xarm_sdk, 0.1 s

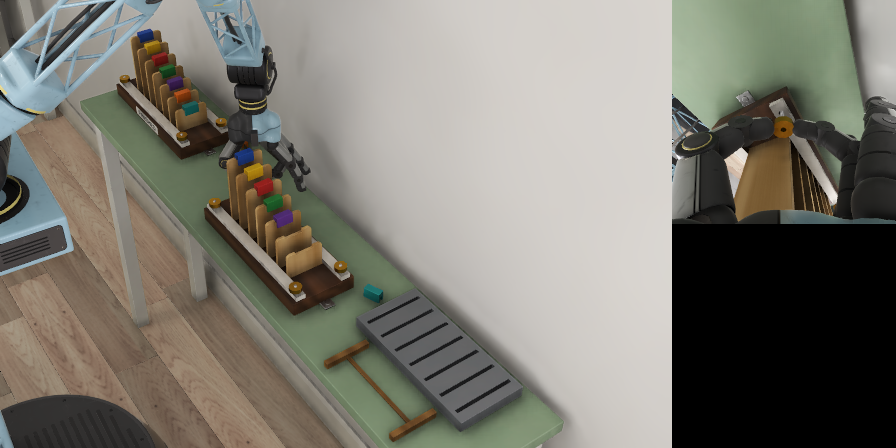R 631 70 70, -3 -6 -100, 90 -44 0, 20, tips 0 -24 157, 30 107 171, 0 20 160, -30 94 176. Base. Camera -60 -1420 1284, 40 66 -63, 86 -51 0
arm.set_servo_cartesian([630.6, 70.3, 70.4, 179.7, 3.9, 63.7])
arm.set_gripper_position(112)
arm.move_thumb(0.0, -23.6, 157.2)
arm.move_index(30.3, 106.8, 171.0)
arm.move_middle(0.0, 19.8, 160.2)
arm.move_ring(-30.3, 94.5, 176.2)
base.move(0.0, 0.0, 0.0)

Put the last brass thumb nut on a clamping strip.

arm.set_servo_cartesian([629.9, 70.2, 66.8, 179.7, 3.9, 63.8])
arm.set_gripper_position(32)
arm.move_thumb(0.0, -19.3, 155.4)
arm.move_index(30.3, 107.3, 170.7)
arm.move_middle(0.0, 11.1, 156.4)
arm.move_ring(-30.3, 94.1, 176.4)
